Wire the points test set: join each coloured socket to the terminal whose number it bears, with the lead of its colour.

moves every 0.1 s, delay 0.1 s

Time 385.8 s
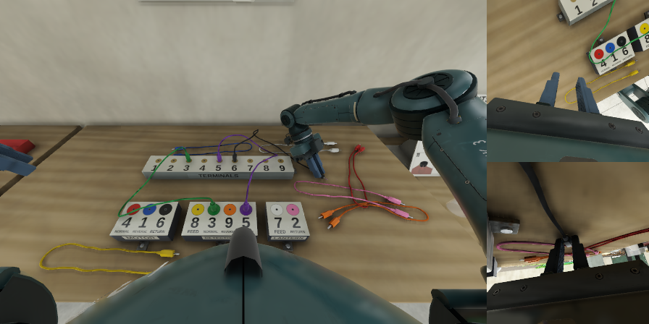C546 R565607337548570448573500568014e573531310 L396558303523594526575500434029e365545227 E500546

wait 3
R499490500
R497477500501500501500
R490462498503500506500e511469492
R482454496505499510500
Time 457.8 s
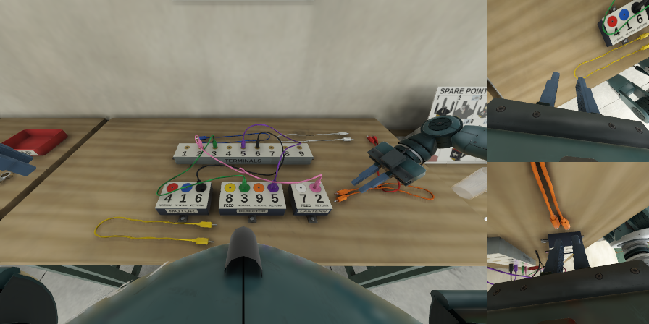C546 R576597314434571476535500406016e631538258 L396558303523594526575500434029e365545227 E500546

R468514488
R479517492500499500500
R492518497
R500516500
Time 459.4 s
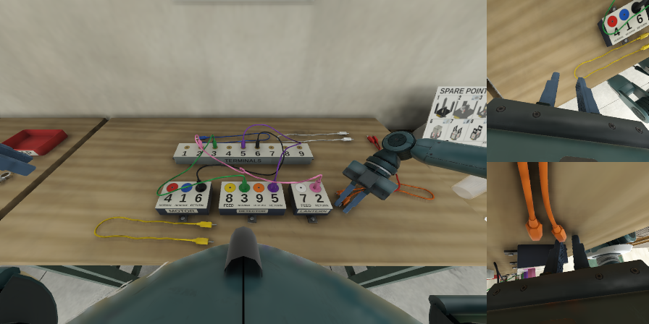C546 R569607305447571454566500425016e627539267 L396558303523594526575500434029e365545227 E500546

hold
R500500500
R500500500500501500508
R498500503500506500500
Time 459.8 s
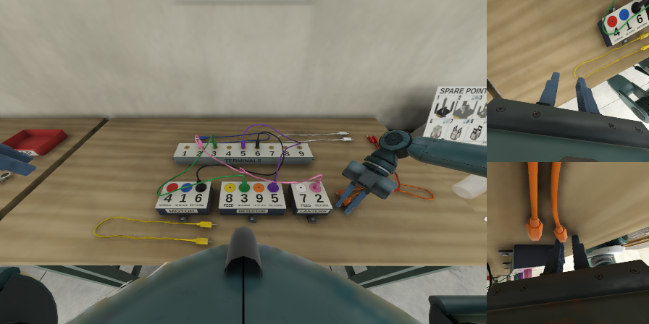C546 R569607305447571453567500426016e627539267 L396558303523594526575500434029e365545227 E500546

R497500507500511500500
R503500509500509500500
R510500510
R514500510
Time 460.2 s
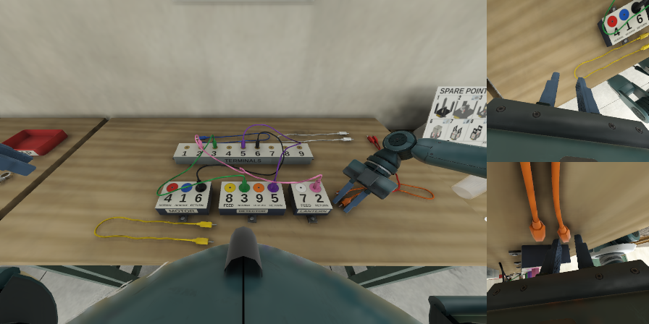C546 R570607307442571459558500419024e628539266 L396558303523594526575500434029e365545227 E500546

R514500509
R509500506
hold
R500500500
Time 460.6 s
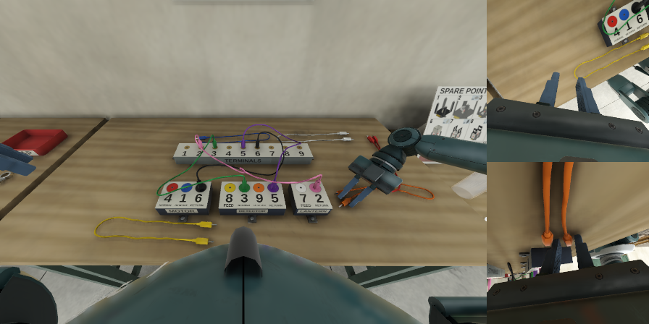C546 R574607311442571459558500419024e627539267 L396558303523594526575500434029e365545227 E500546

hold
hold
R501501500500504500500
R501501500500508500477
R501501499500507500500
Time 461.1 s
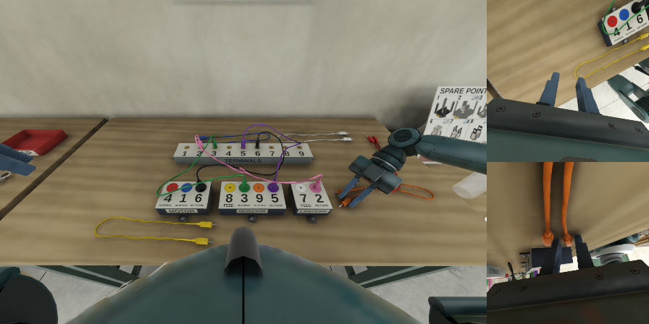C546 R574607311442571460557500418024e628540266 L396558303523594526575500434029e365545227 E500546

hold
hold
hold
hold
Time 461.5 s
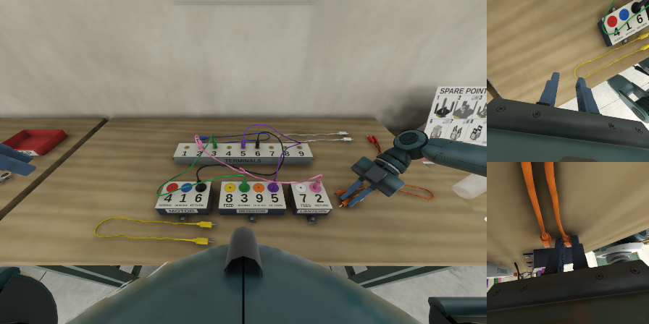C546 R574607310439571464552500414014e629540263 L396558303523594526575500434029e365545227 E500546

R503490502
R506479505501499500500
R507471507507498501500
R505471508513496501500
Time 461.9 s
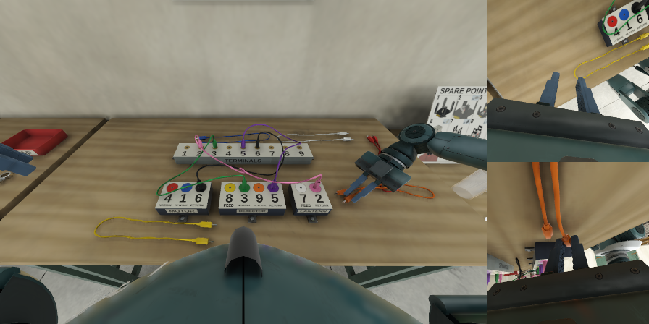C546 R576600312440572466553504415014e630538261 L396558303523594526575500434029e365545227 E500546

R504472508516495501500
R503474509518494500500
R502475511518494500500
R500476512518494499500
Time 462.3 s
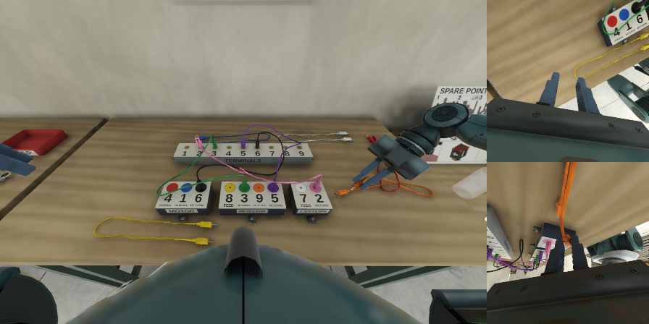C546 R578590316441578478558522422014e631537257 L396558303523594526575500434029e365545227 E500546

R499477514518493498500
R498478514518493498500
R496479516518493498500e500493497
R494480517518493497500
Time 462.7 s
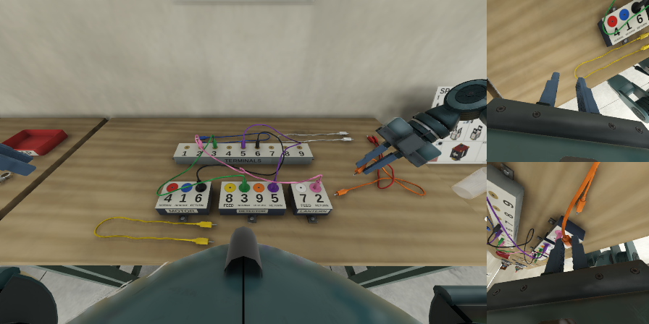C546 R577580322445583496567542439014e632535253 L396558303523594526575500434029e365545227 E500546

R493481518518493496500
R492483519518493495500
R491485520518493495500
R489487521517493494500
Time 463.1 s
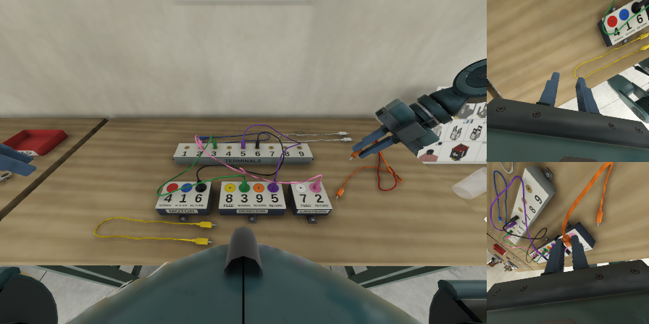C546 R573572330450586512576551458014e632533255 L396558303523594526575500434029e365545227 E500546

R488489521517493494500
R487491522517493493500
R487494522516493492500
R486495522516493492500
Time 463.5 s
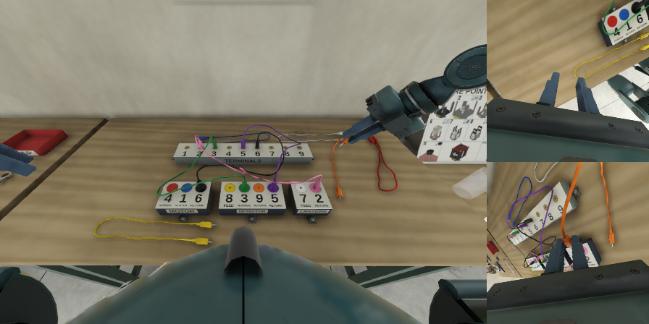C546 R568569340456585528584550479014e630531260 L396558303523594526575500434029e365545227 E500546

R485498523516493491500
R485500522515493491500e493494515
R485503522515493490500e493492514
R485504521515493489500
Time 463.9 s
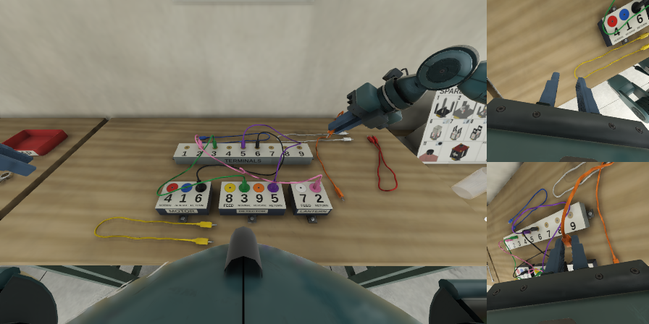C546 R562568349463583542591541499014e627528266 L396558302523594526575500434029e365545227 E500546

R485507521515494489500
R485511520514494489500
R486514518514494488500
R487517516514494487500
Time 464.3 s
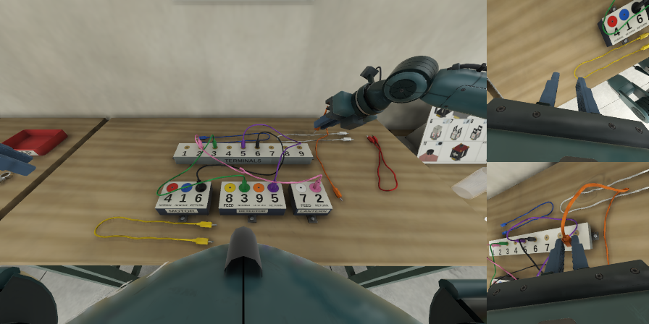C546 R555573358472578556596523515014e624528273 L396558303523594526575500434029e365545227 E500546

R489520513513494487500
R492522511512495487500
R495522508509497490500
R497521504506498494500
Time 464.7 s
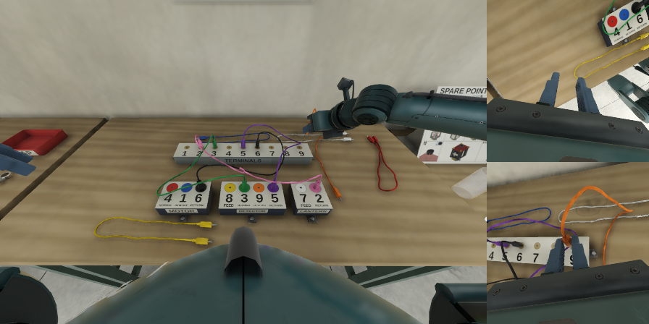C546 R552580362480572566597504524014e621529277 L396558303523594526575500434029e365545227 E500546

R499513501
hold
hold
hold
R501500501
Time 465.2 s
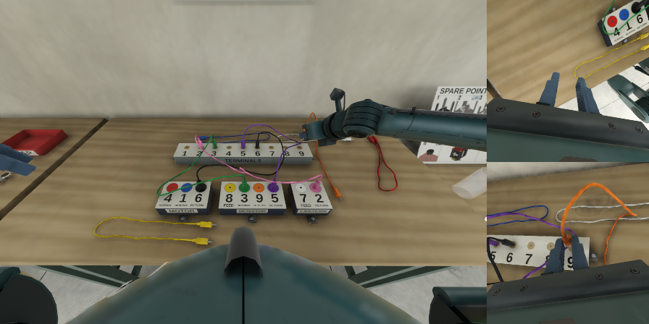C546 R551585362481570569597500526014e620532279 L396558303523594526575500434029e365545227 E500546

R502501501
R508507500500500499500
R513512499
R510515499
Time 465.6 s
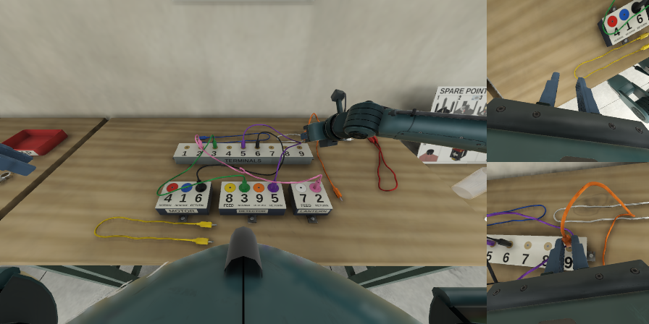C546 R554587362482570569597500526014e621533278 L396558303523594526575500434029e365545227 E500546

R504515499
R500511500
R498505501e499498502
R487502504
